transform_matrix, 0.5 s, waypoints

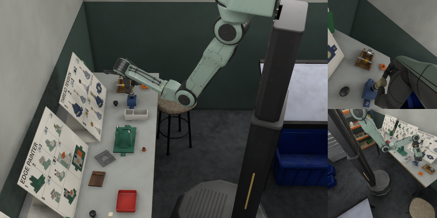R 595 -166 98, 0 1 -100, 1 -100 -1, 15, tips 22 33 129, 24 78 131, 8 54 76, -14 51 68. Base. Camera -103 1222 1313, 26 -70 -66, -94 -34 -1
matrix: 1.000 0.010 -0.005 0.595 0.010 -1.000 0.006 -0.166 -0.005 -0.006 -1.000 0.098; gripper: 0.015; thumb: 0.022 0.033 0.129; index: 0.024 0.078 0.131; middle: 0.008 0.054 0.076; ring: -0.014 0.051 0.068
base: 0.000 0.000 0.000

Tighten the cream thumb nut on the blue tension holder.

matrix: 0.733 0.680 -0.004 0.598 0.680 -0.733 0.005 -0.169 0.001 -0.007 -1.000 0.098; gripper: 0.016; thumb: 0.022 0.032 0.129; index: 0.023 0.082 0.130; middle: 0.008 0.052 0.087; ring: -0.014 0.050 0.075
base: 0.000 0.000 -0.001
